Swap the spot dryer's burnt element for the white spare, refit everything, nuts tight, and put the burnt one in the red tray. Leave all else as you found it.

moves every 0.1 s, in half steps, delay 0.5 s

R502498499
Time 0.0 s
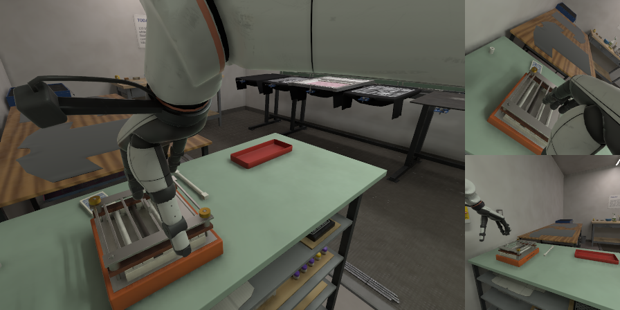C525 R468557323500600499441500581136t521485675i530648677m506649678r482650673l460647646e577508243

hold
Ri501500500m501500500r500485502l500497502
Ri503500500m502500500r501441491l502469509
R501500502m503500500r502416458l509424494
Ri503501500r503428424l511413455
Rr501466433l506444432
Rr501494464l502483451
Rl501501481
Ri500499500r501501497l501502494
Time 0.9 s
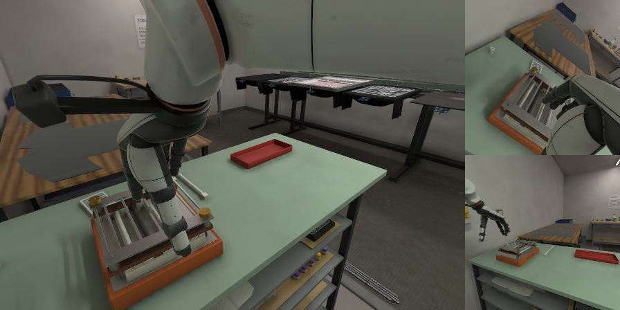C525 R468557323500600499441500581136t521485675i532648677m507649678r483609671l461628653e577508243

R508494503501506502500t500506502i500494501m500494500l501501494
R514486507503514503500t500511502i500489501m500488500
R521478513509522505500t500511501i500493499m500488500l500500498
R525474518511528506500t500511500i500496498m500488500
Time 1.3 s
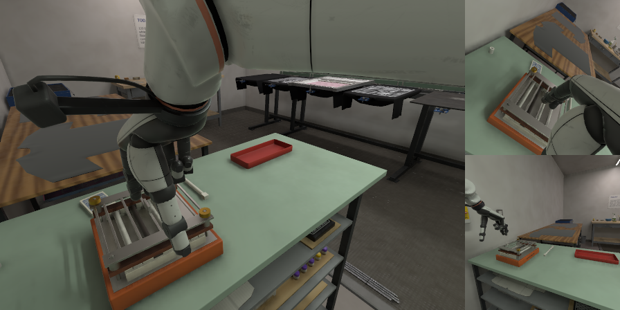C525 R468557324500600500441500581136t521484675i534648677m509649678r485557596l469554591e577508243

R528470519511532504500t500509499i500494498m500488500
R528468520512534503500t500511500i500489500m500488500
R527468521514534503500t500512500i500488500m500488500
R526470519514534503500t500512500i500487500m500488500
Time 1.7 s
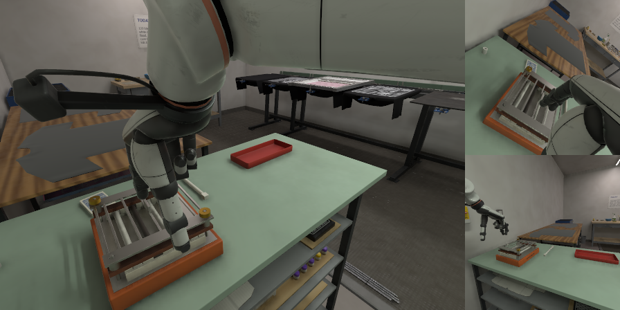C525 R471554325497600503449496586121t522494677i534635679m509639678r486557593l470555585e579508242

R524470520513534501500t500511500i500488500m500488500
R525470522513534499500t500510500i500488500m500488500
R525470522513534499500t500510500i500488500m500488500
R527470521514534496500t500510500i500488500m500488500
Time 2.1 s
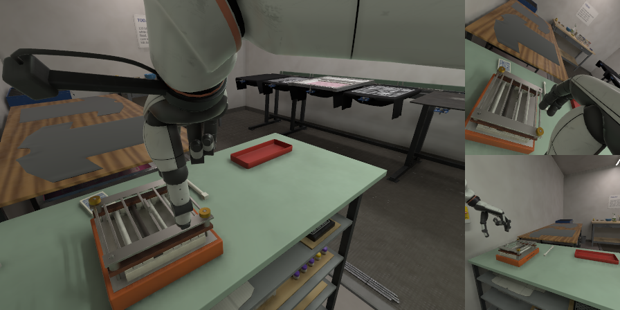C525 R476548330495599513472487595096t522507677i533625678m509624678r486557593l469555584e582509241

R524470520514534496500t500509500i500488500m500488500
R522472521512534497500t500510500i500489500m500495500
R524472520511534495500t500510500i500495500m500495500
R525472522512534493500t500500499i500499500m500498500
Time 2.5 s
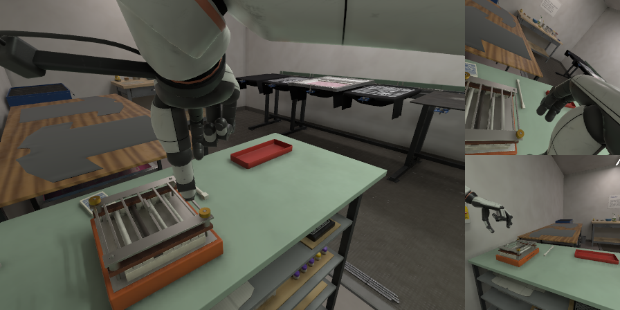C525 R482541335498597523498477597068t522520677i533610678m509609678r486557593l469555584e580508243

R520474520510530493500t501513497i499492498m500489497r500500498l501501498
R516478517508524494500t500502500i500498500m500498500r500500501l501500500
R511486510507516495500r500500501
R506496504503508497500t499500501i500501501m500501501r500500501
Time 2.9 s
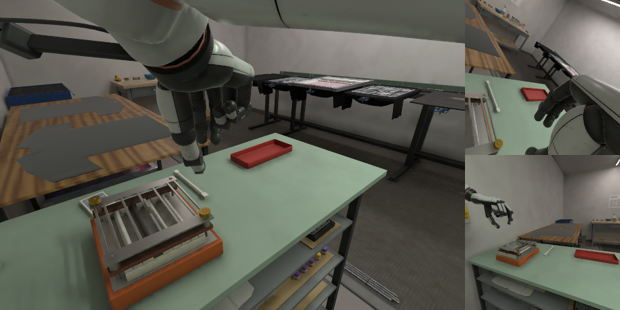C525 R487534340506595532522467592044t522532677i533596678m509598678r486557593l469555584e574507247

R503500501t501521494i499490497m500491496r500500497l500501498
Rt500501500i500501500m500501500r500499500l500501500
Rr500500501l500500501
hold
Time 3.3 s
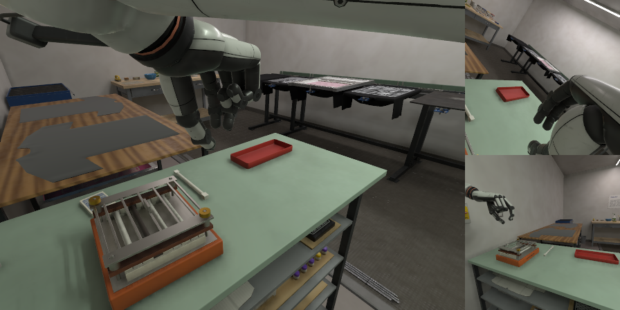C525 R491530344514592536536461585032t522539676i533592677m509592677r486557593l470555584e568507250

hold
R504498500
hold
hold
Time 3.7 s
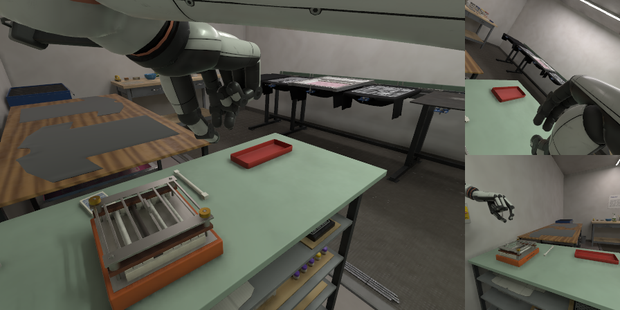C525 R491530344516592537537460584029t522542675i533593678m509593677r486557593l470556584e566507250

hold
B501499500
B506494500
B516485500
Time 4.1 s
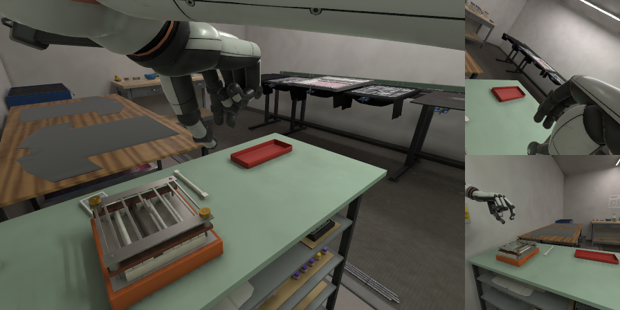C525 R492530344516592537537460584035t522538676i533595678m509595678r486557594l470555585e567507250

B526476500
B535468500
B541463500
B544460500
B543460500
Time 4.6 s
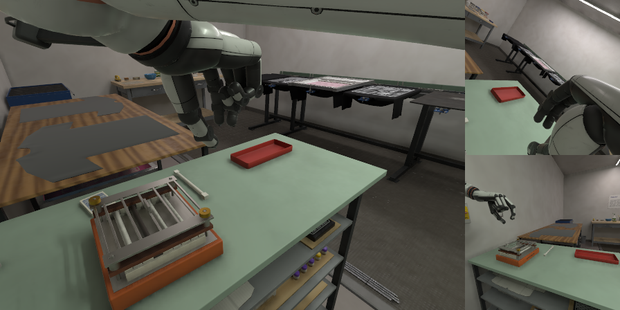C525 R492529347516591537537460584036t521538676i533595678m509595678r486557594l470555585e567507254

B540462500
B536466500
B528474500
B520482500
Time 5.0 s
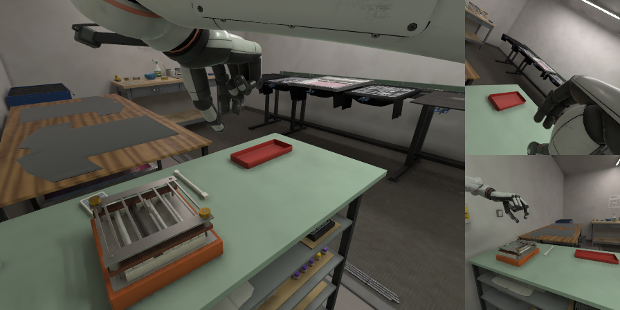C525 R494530371516592537537460584036t522538676i533595678m509595678r486557594l470555585e569507277

hold
hold
hold
hold
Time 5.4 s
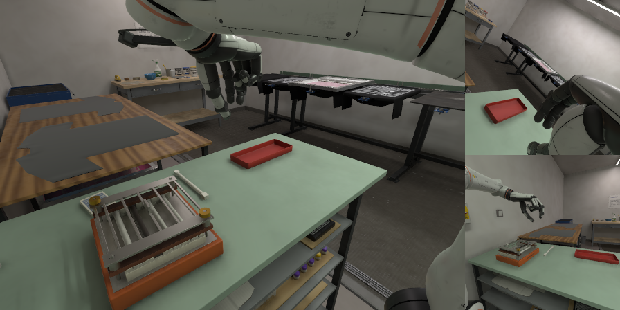C525 R497530391516592536537460584036t522538676i533595678m509595678r486557594l470555585e571507294

hold
hold
hold
R496512486494494502500
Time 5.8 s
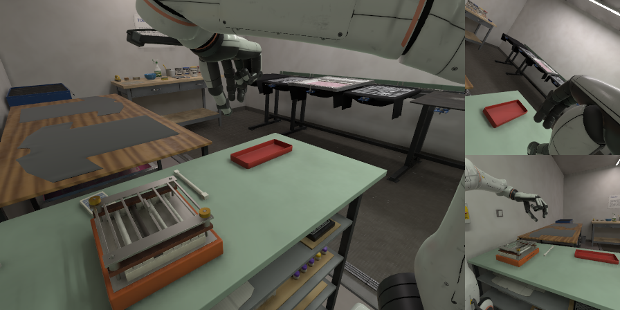C525 R497529395516592537537460584036t522538676i533595678m509595678r486557594l470555585e572507301

R489528470491486504500
R484542453485476506500
R479552442482472508500
R476558439479470507500
R473560438476468506500
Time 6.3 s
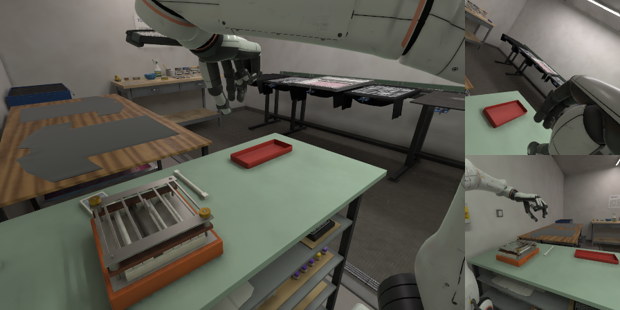C525 R497530395516592537537460584036t522538676i533595678m509595678r486557594l470555585e572507301

R473562438476468504500
R475560437476468504500
R473560438476468504500
R471562438477470501500
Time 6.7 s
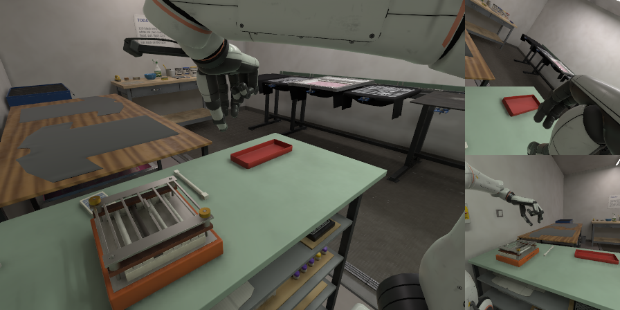C525 R492540384507596527523472593036t522538676i533595678m509595678r486557594l470555585e582508298

R476568449480474500500
R481574460483478501500
R490566476490488502500
R497552488494496502500
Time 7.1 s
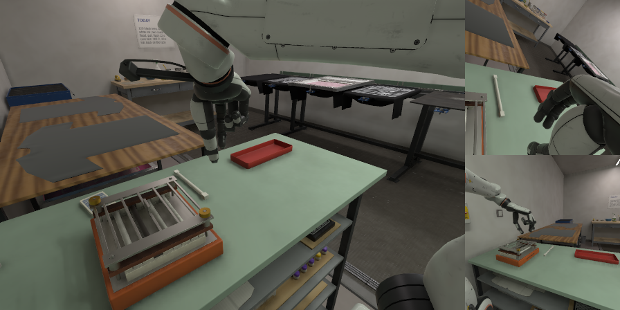C525 R486554369501599511500489599036t522538676i533595678m509595678r486557594l470555585e589509296

R501528497
hold
hold
hold
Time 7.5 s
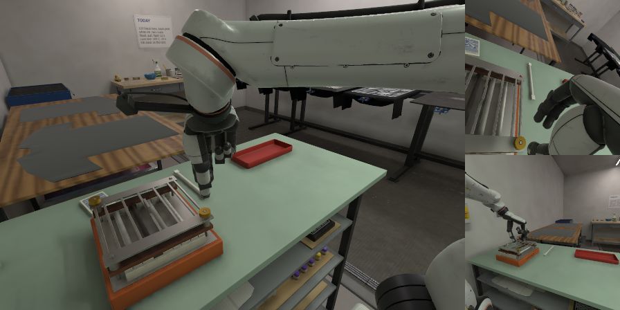C525 R481570358501600498482502598036t522538676i533595678m509595678r486557594l470555585e590509296

hold
hold
hold
R500500500
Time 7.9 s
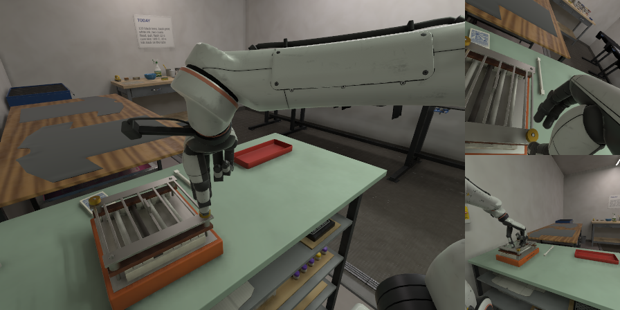C525 R481575357500600497481503598036t522538676i533595678m509595678r486557594l470555585e590509295

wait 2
R501498502
hold
R502508504
R504522505
R504532505
R503532503
R503524501
hold
